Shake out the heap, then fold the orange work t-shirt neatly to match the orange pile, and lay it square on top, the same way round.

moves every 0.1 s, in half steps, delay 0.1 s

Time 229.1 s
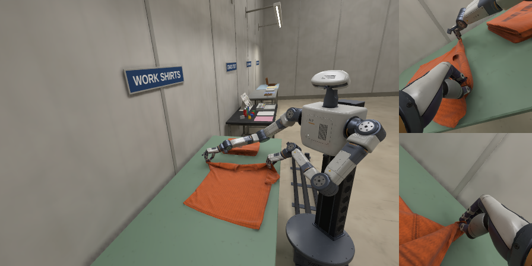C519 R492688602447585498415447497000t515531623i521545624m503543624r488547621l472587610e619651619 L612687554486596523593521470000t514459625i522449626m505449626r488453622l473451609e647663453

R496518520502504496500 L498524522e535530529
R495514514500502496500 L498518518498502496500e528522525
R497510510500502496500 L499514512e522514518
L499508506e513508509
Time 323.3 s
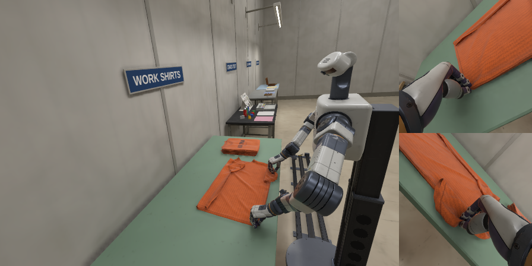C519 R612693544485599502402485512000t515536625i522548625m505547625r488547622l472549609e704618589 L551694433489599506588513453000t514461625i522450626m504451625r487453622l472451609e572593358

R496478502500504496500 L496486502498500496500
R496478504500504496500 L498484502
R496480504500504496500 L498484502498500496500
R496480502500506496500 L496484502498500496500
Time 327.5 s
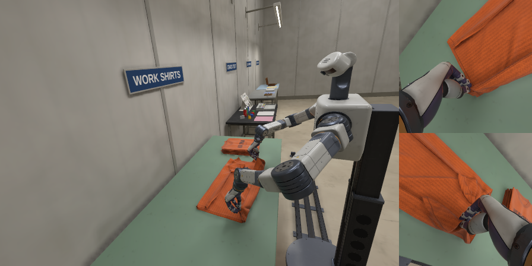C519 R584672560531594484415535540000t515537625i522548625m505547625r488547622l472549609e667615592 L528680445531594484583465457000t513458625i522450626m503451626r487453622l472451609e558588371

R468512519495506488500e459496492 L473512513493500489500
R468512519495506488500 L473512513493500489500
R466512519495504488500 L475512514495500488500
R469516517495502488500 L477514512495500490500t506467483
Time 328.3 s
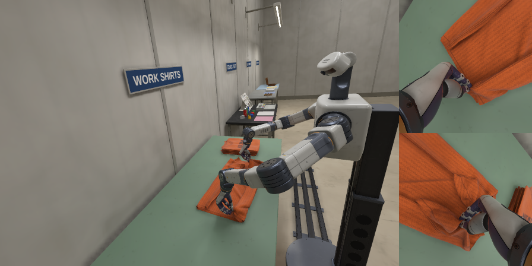C519 R573680565544587477424550541000t515537625i522548625m505547625r488547622l472549609e653616586 L520686450544587477577450460000t512456624i522451625m503450626r487453622l472451609e551593385

R481528510495500492500 L489518507495500492500
R481528510495500492500 L489518507495500492500
R481526510497500492500 L486518505495500492500
R485520507497500494500 L488514505497500492500
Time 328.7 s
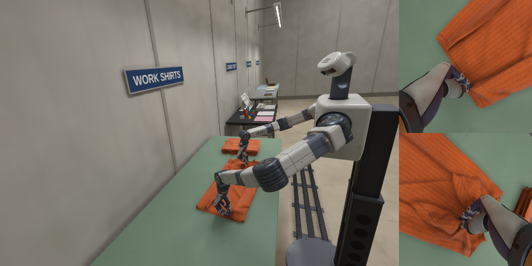C519 R570685567549584474426555539000t515537625i522548625m505547625r488547622l472549609e646617582 L518689451548584474574445461000t512456624i522451625m503450626r487453622l472451609e549595390

R488514505498500496500 L492510503
R494508505 L496504502498500498500
hold
hold
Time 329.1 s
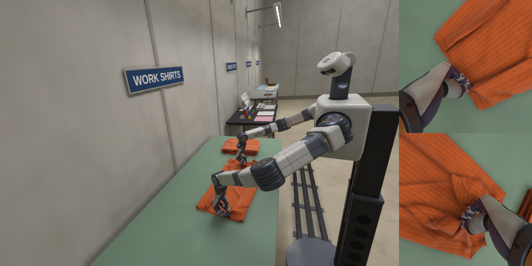C519 R569686568550582473427557538000t515537625i522548625m505547625r488547622l472549609e644618581 L517690451550582473573443462000t512456624i522451625m503450626r487453622l472451609e549596393

hold
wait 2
R500500500500500498500
hold
hold
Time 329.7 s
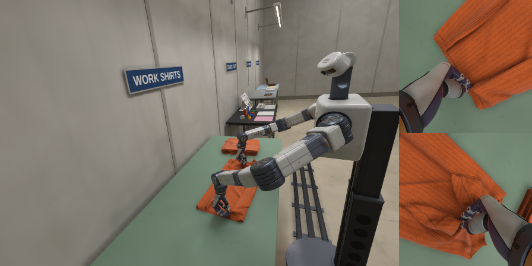C519 R569687568551582473428557538000t515537625i522548625m505547625r488547622l472549609e644618581 L517690451550582473573443462000t512456624i522451625m503450626r487453622l472451609e549596393

hold
R496498502 L498500500
R492498505 L494498503
R487496507 L488496505
R483496510 L485494507
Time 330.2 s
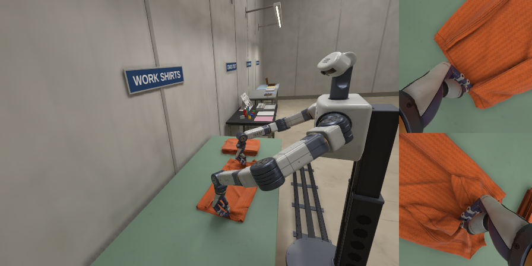C519 R568686569551582473428557538000t515537625i522548625m505547625r488547622l472549609e642617580 L516690451550582473573443462000t512456624i522451625m503450626r487453622l472451609e548596394

R481494512 L485494507
R481496512 L485494507
R481496512 L485496507
R481498510 L485500507
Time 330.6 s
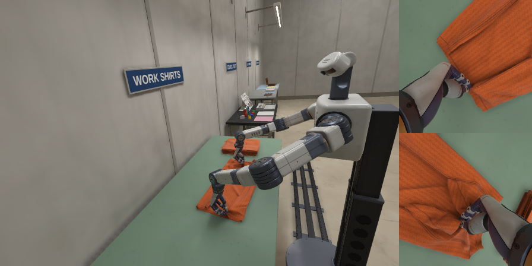C519 R564685571551582473428557538000t515537625i522548625m505547625r488547622l472549609e638616578 L512689453550582473573443462000t512456624i522451625m503450626r487453622l472451609e548597396

R481500512 L485504507
R483504512 L484506505
R481504512 L485506507
R481504512 L485504507
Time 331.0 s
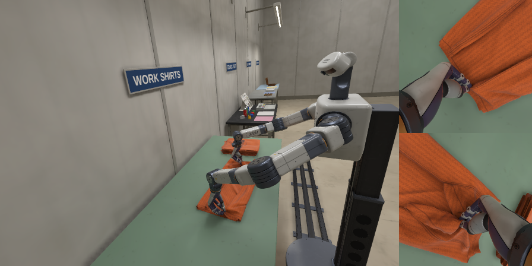C519 R560686573551582473428558538000t515537625i522548625m505547625r488547622l472549609e634615576 L509690455551582473573443462000t512456624i522451625m503450626r487453622l472451609e547598399

R485502509 L486504505
R489502507 L490504503e495496513
L496502502
hold
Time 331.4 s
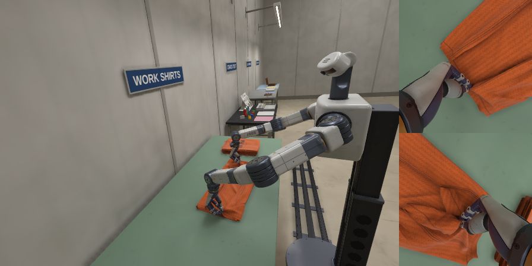C519 R557686575551582473428558538000t515537625i522548625m505547625r488547622l472549609e631614573 L507690455551582473573443462000t512456624i522451625m503450626r487453622l472451609e546598402

L500500500
hold
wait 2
Rt503530486i497485492m500494496r500502500l500502501 Lt506473486i497516492m501508495r500498500l500498501
Rt501514494i499499498m499505499r499510501l499509501 Lt504491495i499501499m501497498r500490501l499491501
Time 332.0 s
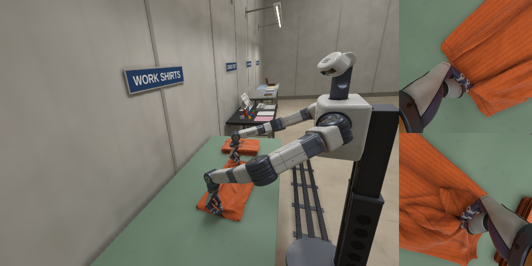C519 R557686575551582473428557538000t515537624i522549625m505547625r488548622l472550609e631614574 L507690456550582473573443462000t512456624i522451625m503450626r487452622l472450609e546598402

Rt500494499i499513501m499513500r500515500l500519501 Lt503513500i500486500m501487500r500485501l499482501
Rt500486501i500517501m499517501r500516500l501520500 Lt503521501i500481501m501482501r500484500l501481500
Rt500482501i499519499m500514500l501513499 Lt504522501i498483500m501486499r501490499
Rt500489501i499511499m500511500r500509500l501506499 Lt501513501i499489500m500492500r500491499l501494499
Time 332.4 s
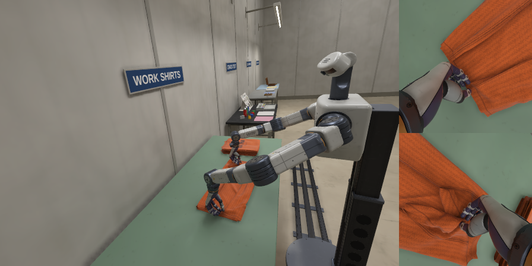C519 R557686575551582473428557538023t515527624i522566626m504564625r487565622l472570610e631614574 L507690456550582473573443462025t515473624i521434626m504432626r487436622l472430610e546598402

Rt500497500i499504499m500506500 Lt500503500i499497499
Ll500499500
Ri500499501 Lm500501500l500499500
hold
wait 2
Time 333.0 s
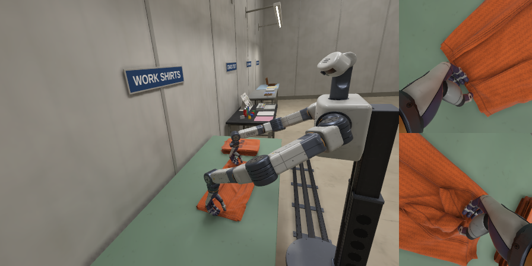C519 R557686575551582473428557538031t515524624i521569626m504570625r487570622l473572609e631614574 L507690456550582473573443462030t515476624i521431625m504431626r487430621l472428609e546598402

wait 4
R498498502 L498498500
R494496503 L494496503
R490492505 L488494505
R487490507 L485492509
R483488510 L483490512
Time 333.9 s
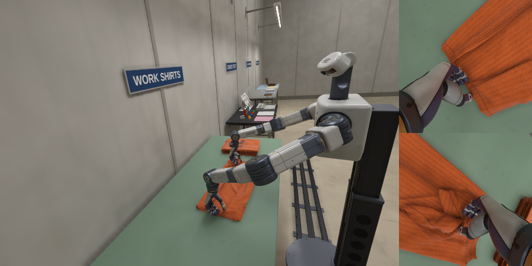C519 R556685576551582473428557538031t515524624i521569626m504570625r487570622l473572609e630613573 L506689456550582473573443462030t515476624i521431625m504431626r487430621l472428609e546598403

R481488510 L481488512
R483484508500500502500 L481486510502500502500
R487480507503500506500 L483480508502500504500
R490470505505500510500 L489472507505500510500
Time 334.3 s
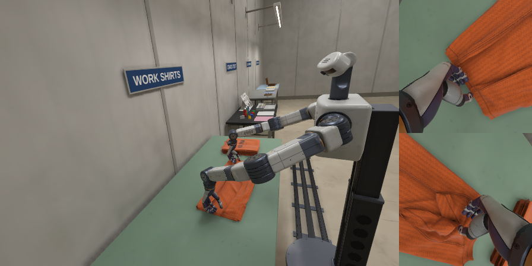C519 R552682578549583473427556539031t515524624i521569626m504570625r487570622l473572609e627611571 L502686458550583474573444461030t515476624i521431625m504431626r487430621l472428609e545597405

R496462504509500513500e534488537 L494460503507500515500
R500454502510500517500e542490544 L498452500510500517500
R500452500510500519500 L500448500510500519500
R504450502510500521500 L502448502512500519500
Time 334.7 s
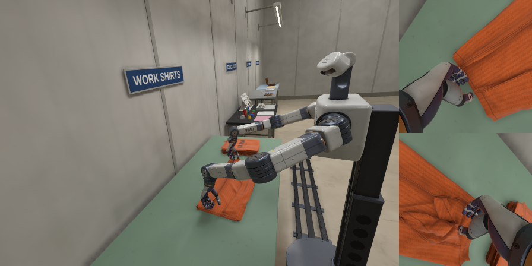C519 R551673578540589479421545542031t515524624i521569626m504570625r487570622l473572609e634609579 L500678459539589479579455458030t515476624i521431625m504431626r487430621l472428609e546592397

R513448507510500521500 L508446503512500519500
R525446514510500519500 L516440504510500519500
R534442521510500519500 L527434506510500519500
R540438524510500519500 L531430507510500519500e518468452
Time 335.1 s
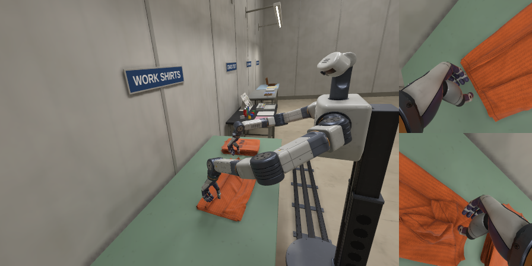C519 R555662581526596486416529545031t515524624i521569626m504570625r487570622l473572609e646608588 L503666460526595486584470456030t515476624i521431625m504431626r487430621l472428609e549587387

R545438526510500519500 L533432507510500519500
R544438524510500517500 L533432507512500519500
R543440526510500517500 L533432505512500519500
R542438524510500519500 L531432507510500519500
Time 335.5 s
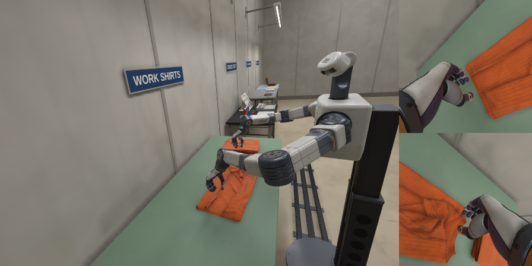C519 R562651586514599493413516546031t515524624i521569626m504570625r487570622l473572609e660604595 L508653462514599493587484454030t515476624i521431625m504431626r487430621l472428609e553582377

R542440524510500519500 L531432507510500517500
R543438526510500519500 L533432507510500517500
R543440526510500519500e568468520 L533432507510500519500
R538446523508500517500 L529442505510500517500
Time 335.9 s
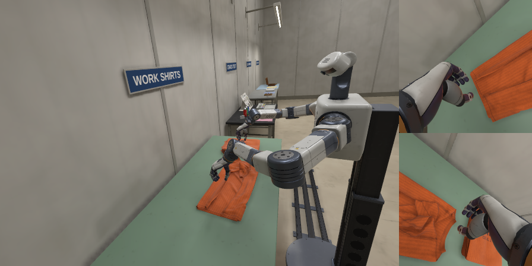C519 R571637592499600501412498547031t515524624i521569626m504570625r487570622l473572609e674599600 L515638464499600500589501454030t515476624i521431625m504431626r487430621l472428609e557579371

R532458517505500514500 L522454504507500513500
R519474510503500508500 L512470503505500508500
R507488505
L500498502
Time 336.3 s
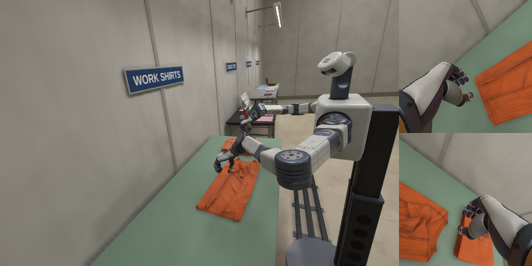C519 R576631595492600504412491547031t515524624i521569626m504570625r487570622l473572609e682596601 L518631464492600504588509454030t515476624i521431625m504431626r487430621l472428609e559578369

hold
hold
B500501500
B499509500
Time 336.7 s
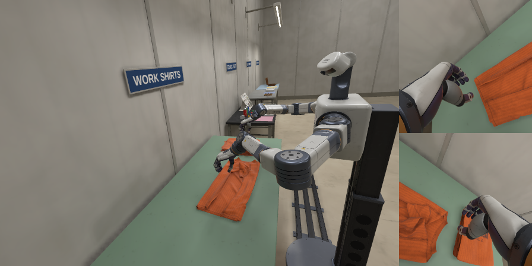C519 R575631595492600504412491547031t515524624i521569626m504570625r487570622l473572609e681596601 L518631464492600504588509454030t515476624i521431625m504431626r487430621l472428609e559578369

B497524500
R497500494502500500500 B495539500
B494549499
B494553499
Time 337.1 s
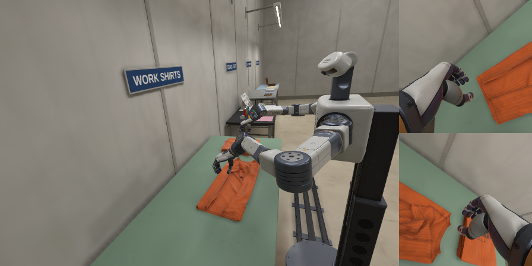C519 R571631585492600504412491547031t515524624i521569626m504570625r487570622l473572609e676596587 L513631455492600504588509454030t515476624i521431625m504431626r487430621l472428609e553578355

B494550500
R501502506 B495540500
B498524500
hold
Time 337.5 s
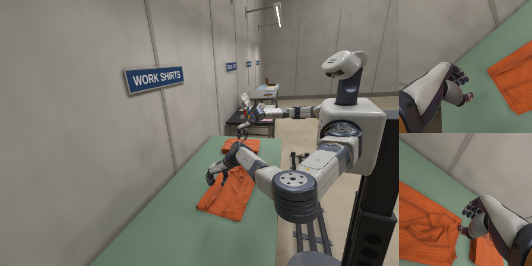C519 R562631565492600505412491547031t515524624i521569626m504570625r487570622l473572609e668596571 L504631434492600505588509454030t515476624i521431625m504431626r487430621l472428609e546578339

hold
hold
hold
hold
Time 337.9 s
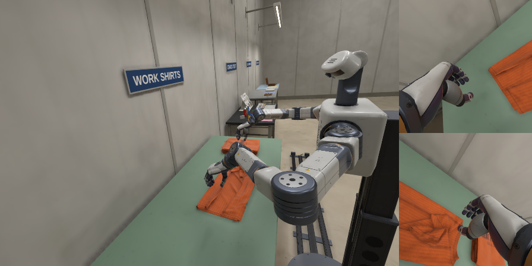C519 R563631566492600504412491547031t515524624i521569626m504570625r487570622l473572609e669596571 L505631436492600504588509454030t515476624i521431625m504431626r487430621l472428609e546578340

hold
L498502498
hold
hold
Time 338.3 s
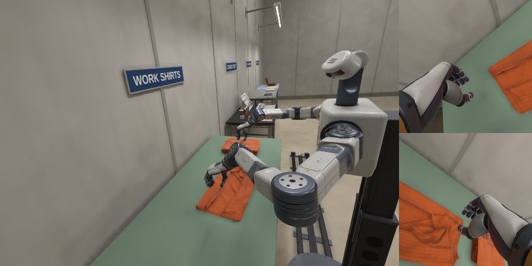C519 R562631565492600504412491547031t515524624i521569626m504570625r487570622l473572609e668596571 L504631435492600504588509454030t515476624i521431625m504431626r487430621l472428609e546578339

hold
R500498498
R500502498t500492500i500508499m500508500r500508500l500508500
R500508498500498504500t500480500i500520500m500516501r500520500l500520499
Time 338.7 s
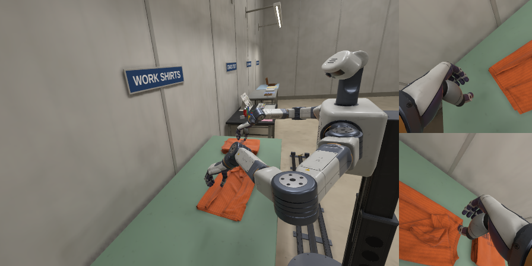C519 R562631565492600504412491547031t515524624i521569626m504570625r487570622l473572609e669596571 L504631435492600504588509454030t515476624i521431625m504431626r487430621l472428609e546578339

R502516498503496506500t500470500i500530500m500525501r501524501l499527495
R504524496505492510500t500474499i500526499m500528499r501524500l500521493
R505530493505490512500t500482498m500521499r500518499
R505534491505490514500i500507498l500506497
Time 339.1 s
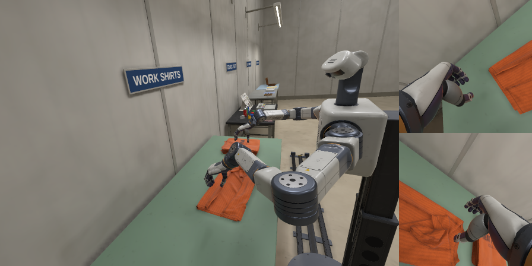C519 R563635564486599506411484542096t515491624i521602625m504603625r488601623l473599605e672598571 L504631435492600504588509454030t515476624i521431625m504431626r487430621l472428609e546578339

R503534492505490514500r500505499
R503534492503490514500
R503532494503490512500r500501500
R503532494505490512500
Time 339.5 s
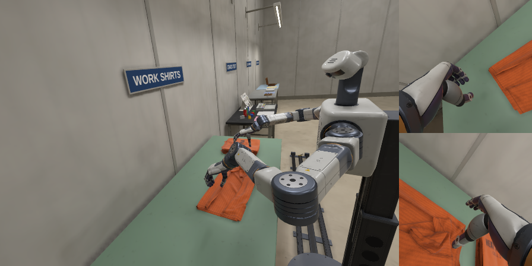C519 R563641563477597508410476536096t515488623i521606624m504606625r488606622l472604603e678600570 L504631435492600504588509454030t515476624i521431625m504431626r487430621l472428609e546578339

R503534492505490514500
R505534491505490514500
R505534491505490514500
R503532494505490514500
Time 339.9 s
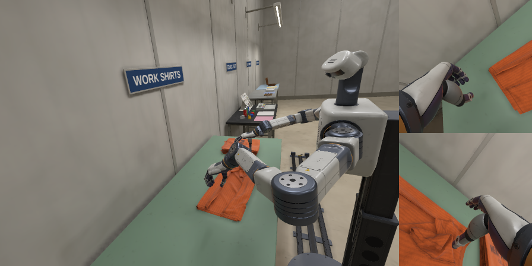C519 R563648561468594510410467529096t515488623i521606624m504606625r488607622l472604603e682603568 L504631435492600504588509454030t515476624i521431625m504431626r487430621l472428609e546578339

R503534494503492512500
R502534496503494510500
R502536496503494508500
R500538496
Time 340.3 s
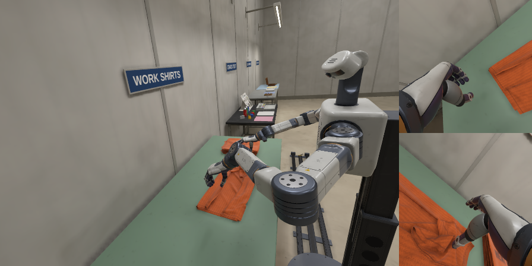C519 R564655560460591510412458522096t515488623i521606624m504606625r488607622l472604603e685607566 L504631435492600504588509454030t515476624i521431625m504431626r487430621l472428609e546578339

R500538498
R498538498
R498538500
R498538500e495518492
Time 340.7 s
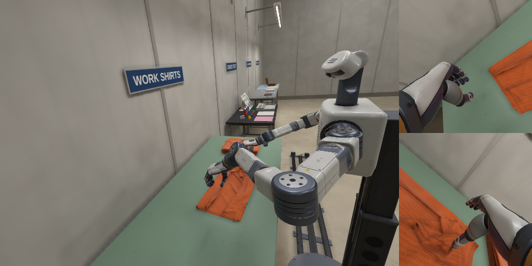C519 R563663560459591510412458522096t515488623i521606624m504606625r488607622l472604603e684612564 L504631435492600504588509454030t515476624i521431625m504431626r487430621l472428609e546578339

R498536500e495518492
R500538500e495520490
R500538498e497522488
R498532498e497520488
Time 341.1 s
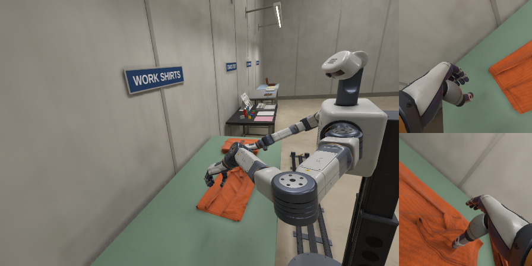C519 R563671560459591510412458522096t515488623i521606624m504606625r488607622l472604603e683615562 L504631435492600504588509454030t515476624i521431625m504431626r487430621l472428609e546578339

R500530500e497518490
R498526500
R500526502
R500526502
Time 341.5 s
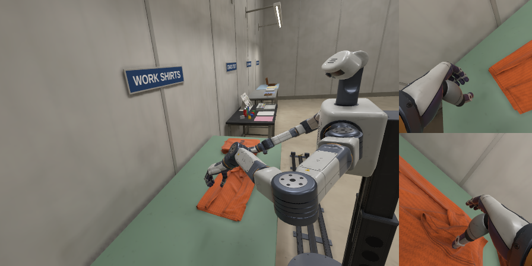C519 R563676560459591510412458522096t515488623i521606624m504606625r488607622l472604603e683619560 L504631435492600504588509454030t515476624i521431625m504431626r487430621l472428609e546578339

R500526500
R498526500
R498526500
R498526500
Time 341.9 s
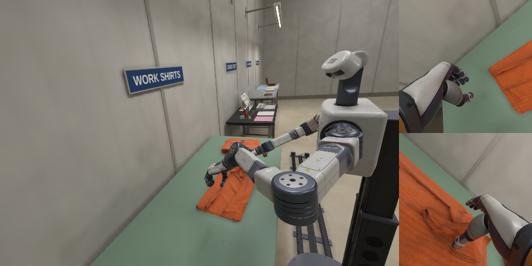C519 R563682560459591510412458522096t515488623i521606624m504606625r488607622l472604603e682622558 L504631435492600504588509454030t515476624i521431625m504431626r487430621l472428609e546578339

R496522500
R492516505
R484508505
R479502508
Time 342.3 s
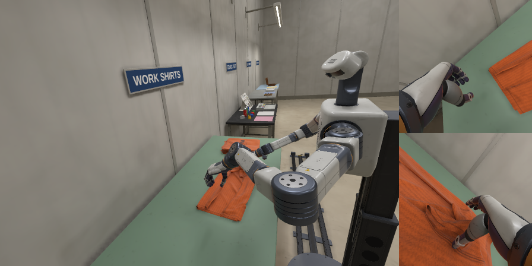C519 R562685561459591510412458522096t515488623i521606624m504606625r488607622l472604603e680625557 L504631435492600504588509454030t515476624i521431625m504431626r487430621l472428609e546578339

R477500508
R477500508
R478500506
R479500508
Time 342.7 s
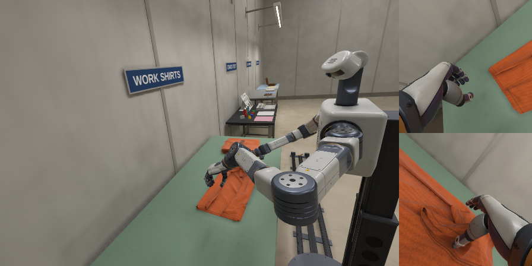C519 R557686562459591510412458522096t515488623i521606624m504606625r488607622l472604603e675625557 L504631435492600504588509454030t515476624i521431625m504431626r487430621l472428609e546578339

R479500508
R483500508
R488500503
hold
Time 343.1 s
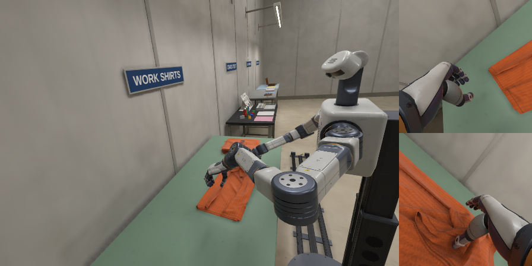C519 R553686564459591510412458522096t515488623i521606624m504606625r488607622l472604603e672625557 L504631435492600504588509454030t515476624i521431625m504431626r487430621l472428609e546578339

hold
hold
hold
R496498502
R490496505
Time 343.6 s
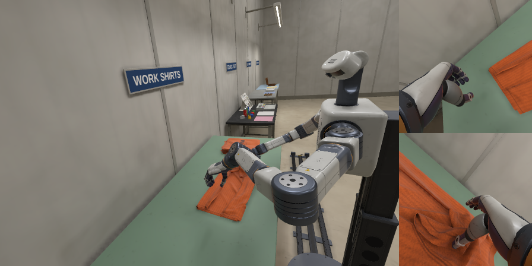C519 R552685564459591510412458522096t515488623i521606624m504606625r488607622l472604603e672625557 L504631435492600504588509454030t515476624i521431625m504431626r487430621l472428609e546578339

R482494506
R478490506
R476490506
R476490506
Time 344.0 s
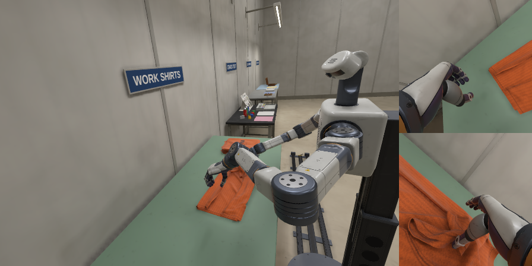C519 R548684565459591510412458522096t515488623i521606624m504606625r488607622l472604603e668624558 L504631435492600504588509454030t515476624i521431625m504431626r487430621l472428609e546578339

R476490506
R477490508
R475492508
R472492507
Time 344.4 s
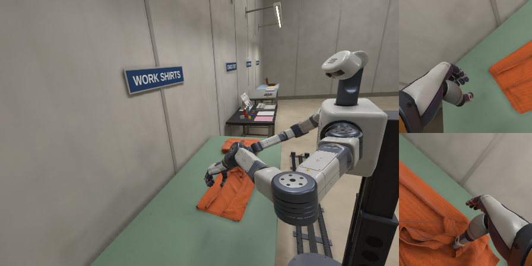C519 R543682567459591510412458522096t515488623i521606624m504606625r488607622l472604603e663622559 L504631435492600504588509454030t515476624i521431625m504431626r487430621l472428609e546578339

R470492507
R471490509
R471492509
R471496509e470488501
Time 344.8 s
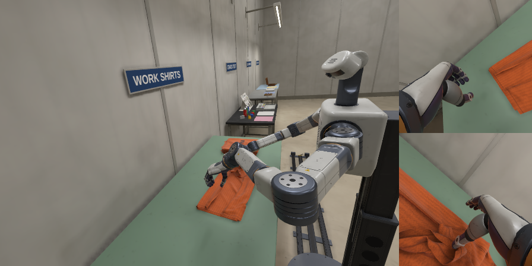C519 R537680568459591510412458522096t515488623i521606624m504606625r488607622l472604603e657621559 L504631435492600504588509454030t515476624i521431625m504431626r487430621l472428609e546578339

R471498509e468490499
R469500509e468492497
R469502507e465496495
R469500509e465496493
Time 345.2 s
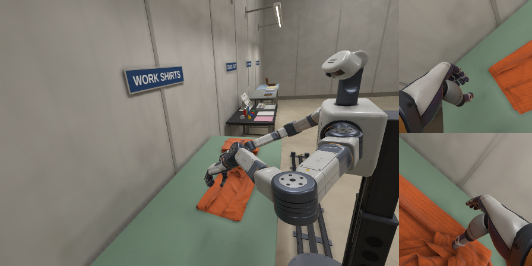C519 R531680570459591510412458522096t515488623i521606624m504606625r488607622l472604603e650619559 L504631435492600504588509454030t515476624i521431625m504431626r487430621l472428609e546578339

R469502509e465494491
R469502509e463494491
R467502507e463494491
R469500509e463492491
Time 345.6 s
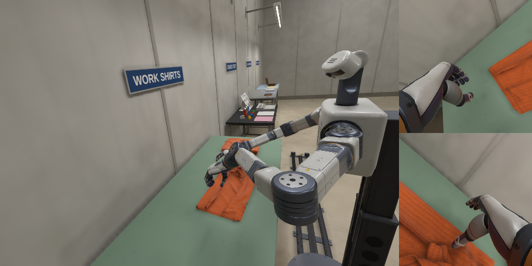C519 R524681572459591510412458522096t515488623i521606624m504606625r488607622l472604603e643618557 L504631435492600504588509454030t515476624i521431625m504431626r487430621l472428609e546578339

R469500509e463490489
R469502509e461490488
R469502509e459490486
R469500507e460488486
